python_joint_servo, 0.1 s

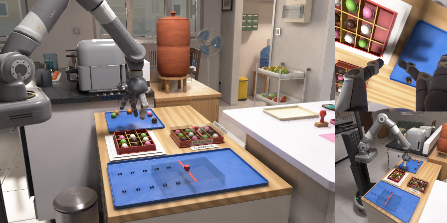R joints -22 35 -13 108 -4 44 -100, 574 84 104, 0 -5 -100, -5 100 -5, 39, tips 0 -33 176, 30 125 157, 0 30 178, -30 125 157. Torso joints 808. Base. Camera -8 -1214 535, 47 83 -29, 87 -50 -1
arm.servo_j([-0.376, 0.619, -0.231, 1.883, -0.068, 0.774, -1.743])
arm.gripper.move(0.039)
arm.move_thumb(0.000, -0.033, 0.176)
arm.move_index(0.030, 0.125, 0.157)
arm.move_middle(0.000, 0.030, 0.178)
arm.move_ring(-0.030, 0.125, 0.157)
torso.move(0.808)
base.move(0.000, 0.000, 0.000)

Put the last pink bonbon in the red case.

arm.servo_j([-0.432, 0.682, -0.255, 1.762, -0.046, 0.858, -1.595])
arm.gripper.move(0.038)
arm.move_thumb(0.000, -0.032, 0.176)
